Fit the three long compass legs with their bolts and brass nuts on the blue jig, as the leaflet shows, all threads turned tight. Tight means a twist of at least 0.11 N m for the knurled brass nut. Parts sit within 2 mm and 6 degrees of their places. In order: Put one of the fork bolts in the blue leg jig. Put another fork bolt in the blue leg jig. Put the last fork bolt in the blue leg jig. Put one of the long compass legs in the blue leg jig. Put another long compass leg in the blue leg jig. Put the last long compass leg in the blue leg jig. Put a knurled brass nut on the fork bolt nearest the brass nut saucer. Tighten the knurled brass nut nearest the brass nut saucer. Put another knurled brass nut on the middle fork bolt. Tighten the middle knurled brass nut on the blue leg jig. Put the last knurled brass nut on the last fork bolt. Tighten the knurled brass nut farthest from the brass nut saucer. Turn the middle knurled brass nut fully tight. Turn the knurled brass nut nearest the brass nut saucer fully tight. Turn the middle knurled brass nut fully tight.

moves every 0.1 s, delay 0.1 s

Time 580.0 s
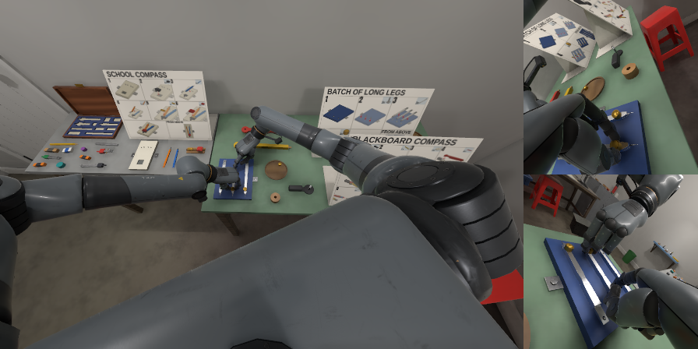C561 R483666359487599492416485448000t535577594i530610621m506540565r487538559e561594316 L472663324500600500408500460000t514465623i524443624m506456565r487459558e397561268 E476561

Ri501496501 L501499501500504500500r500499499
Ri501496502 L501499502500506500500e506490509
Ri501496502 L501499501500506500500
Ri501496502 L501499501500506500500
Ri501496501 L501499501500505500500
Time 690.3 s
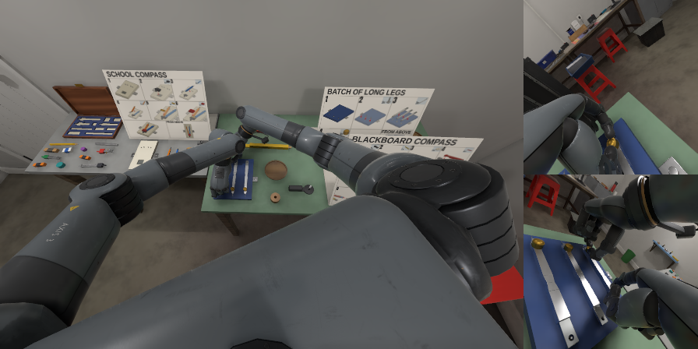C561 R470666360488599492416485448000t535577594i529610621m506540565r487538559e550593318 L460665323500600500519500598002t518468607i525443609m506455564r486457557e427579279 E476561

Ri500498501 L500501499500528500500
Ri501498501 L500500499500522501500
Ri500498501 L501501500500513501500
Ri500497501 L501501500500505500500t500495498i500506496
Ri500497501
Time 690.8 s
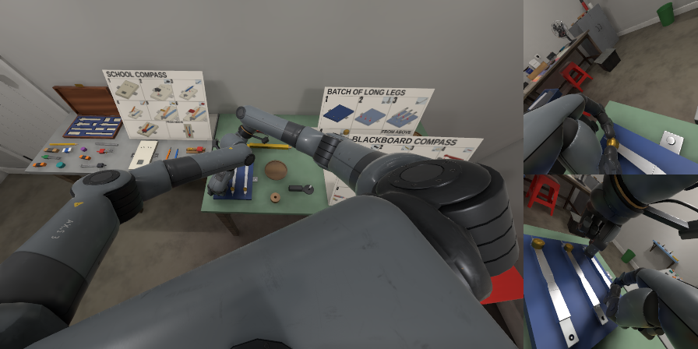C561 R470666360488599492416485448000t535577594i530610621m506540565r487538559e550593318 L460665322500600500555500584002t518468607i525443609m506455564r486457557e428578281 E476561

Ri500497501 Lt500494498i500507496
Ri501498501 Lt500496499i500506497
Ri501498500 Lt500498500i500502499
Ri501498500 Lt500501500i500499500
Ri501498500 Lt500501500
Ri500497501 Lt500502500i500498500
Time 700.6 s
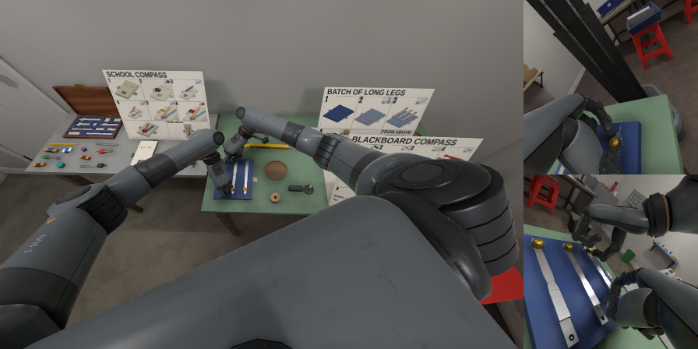C561 R470666359488599492416485448000t535577594i530610620m506540565r487538559e550593318 L461665324499600500432500573009t517472608i526436609m506457575r487460566e412582270 E476561

Ri501497501 L498500502501450499500
Ri501497501 L498500501501450499500e467505461
Ri501497501 L498500501501449500500
Ri501498501 L498501500501449500500
Ri501498501 L498501499502450500500
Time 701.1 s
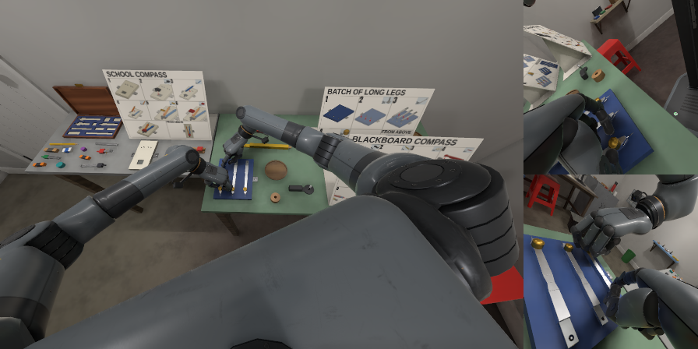C561 R470666359488599492416485448000t535577594i530610620m506540565r487538559e550593318 L460665325499600499401499487009t517472608i526436609m506457575r487460566e397586250 E476561

Ri501498502 L499500499502452500500e495520456
Ri501497502 L501499499502453499500
Ri501497501 L501500499502452500500
Ri500496501 L500500498502457501500
Ri501497501 L499500499502465501500
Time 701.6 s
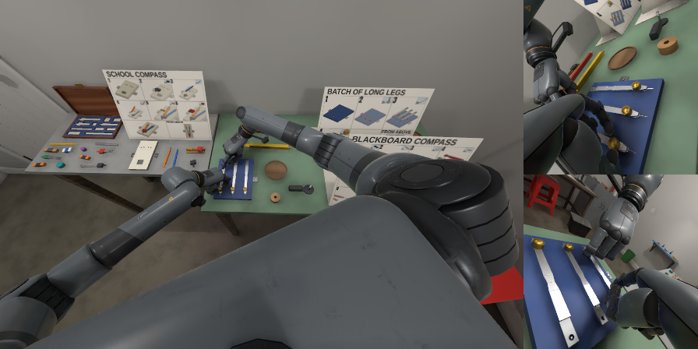C561 R470666360488599492416485448000t535577594i529610621m506540565r487538559e550593318 L459665325500600499442499419009t517472608i526436609m506457575r487460566e400598231 E476561

Ri501498501 L500500500501477501500
Ri501498500
Ri501499500
Ri501498500
Ri501498501
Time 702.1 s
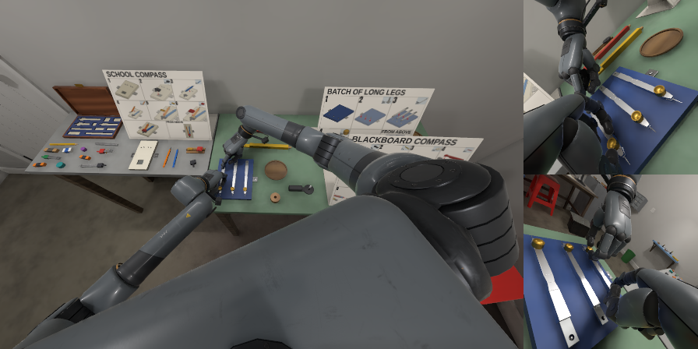C561 R470666359488599492416485448000t535577594i530610620m506540565r487538559e550593318 L459665325500600500474500404009t517472608i526436609m506457575r487460566e409607223 E476561

Ri501497501 Lt500495500i500505500
Ri501497501 L500500500
Ri501497501 Li500505500
Ri501498501 Lt500503500i500505500
Ri501498501 Lt500502499i500501499
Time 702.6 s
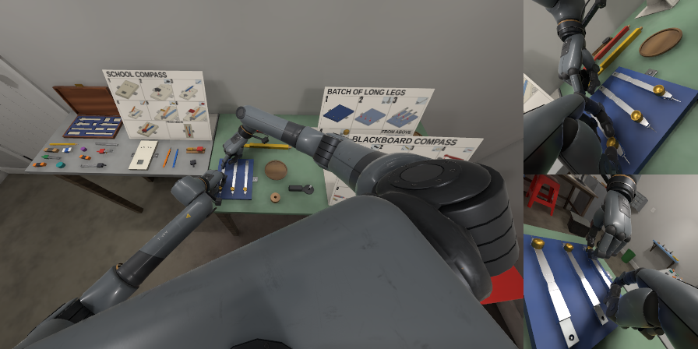C561 R470666360488599492416486448000t535577594i530610620m506540565r487538559e550593318 L459665325500600500473500404004t517469608i525441609m506457575r487460566e409607223 E476561

Ri501498501 Lt501499498i500502498m500500499r500500499
Ri501497501 Lt501496498i500503498m500500497r500500497
Ri501497501 Lt500498499i500501499
Ri501497501 L500500500500504500500t500498500i500502500m500500497r500500497
Ri501497501 L500500500500512500500m500500497r500500497
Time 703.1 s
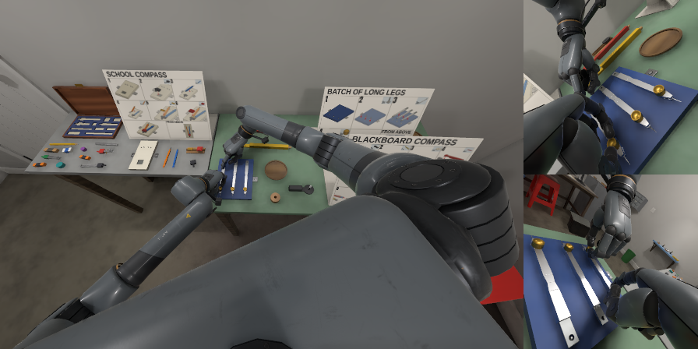C561 R470666360488599492416486448000t535577594i530610621m506540565r487538559e550593318 L459665325500600500471500404003t517469607i525442608m506457572r487460563e409606223 E476561

Ri501497501 L501501501500520500500m500500497
Ri501497501 L501501501500528499500t500497500i500503499m500500497r500499498
Ri501497501 L501501501499532499500t500496499i500504498m500500497r500499498
Ri501498501 L501501501499532499500m500500497r500499497
Ri501498501 L501501501500532499500t501495498i500505497m500500497
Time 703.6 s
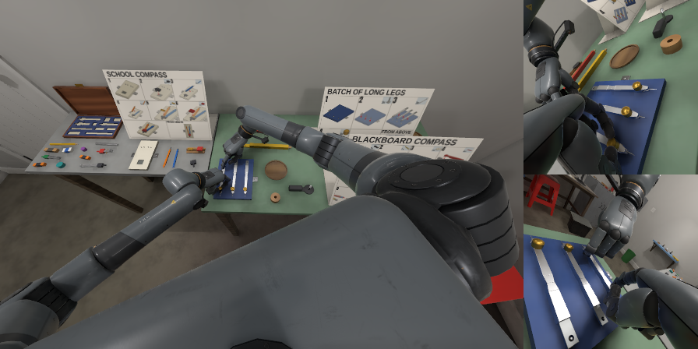C561 R470666360488599492416486448000t535577594i530610621m506540565r487538559e550593318 L460665325500600500429500430002t517468607i525443608m506456567r487459559e397593236 E476561

Ri501498501 L501501500500533500500i500506497m500499498r500499498
Ri501497501 L501501500499533500500t501494498m500499498r500499498e499479532
Ri501497501 L501501500499533500500t500494498
Ri501497501 L502501500499533499500
Ri501497501 L502500500499533499500
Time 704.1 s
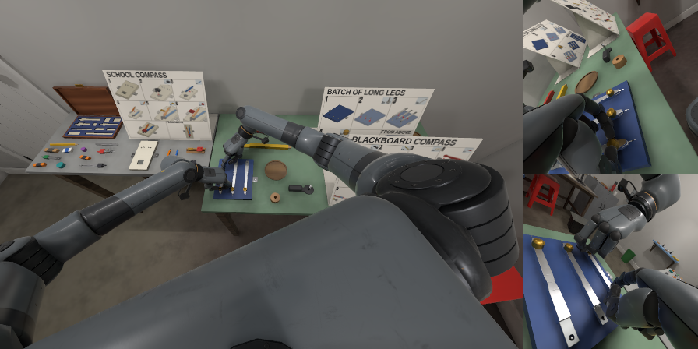C561 R470667360488599492416486448000t535577594i530610621m506540565r487538559e550593318 L460665325499600501403500477002t518468607i525443608m506455564r486457557e395584249 E476561

Ri501497501 L502500500499533500500
Ri501497501 L502501500499534500500
Ri501497501 L502501499499534500500
Ri501498501 L501501499499533500500
Ri501498501 L501501500499533500500
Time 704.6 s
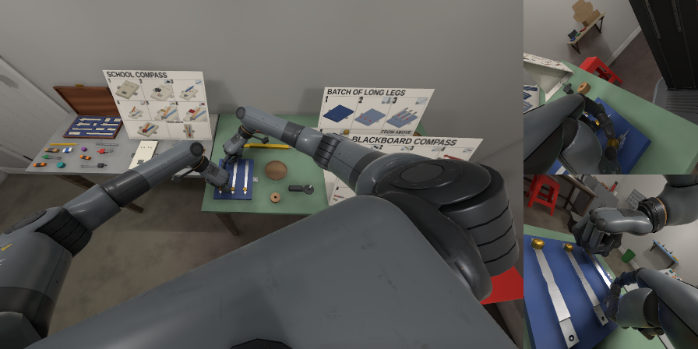C561 R470667360488599492416486448000t535577594i530610621m506540565r487538559e550593318 L461665324500600501410500543002t517468607i525443609m506455564r486457556e406582265 E476561

Ri501498501 L502501500499533500500
Ri501497501 L501501499500533501500
Ri501497501 L501501499500533501500
Ri501497501 L501501499499533500500e524493519
Ri501497501 L501501499499533500500
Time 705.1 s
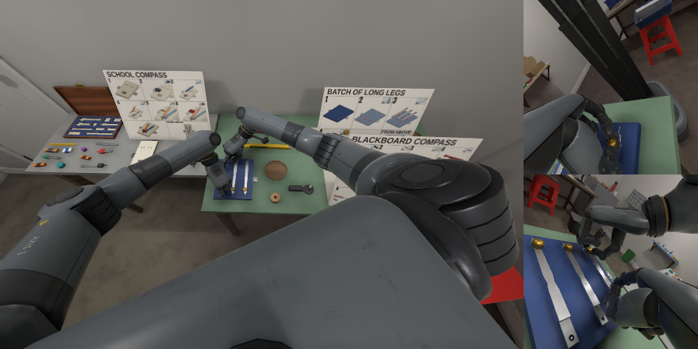C561 R470667360488599492416486448000t535577594i530610621m506540565r487538559e550593318 L461665324501600501446500584002t517468607i525443609m506455564r486457556e416581273 E476561

Ri501498501 L501501499500533501500
Ri501498501 L501501499500533501500
Ri501498501 L501500499500534500500
Ri501497501 L501500499500534500500
Ri501497501 L501501499500533501500
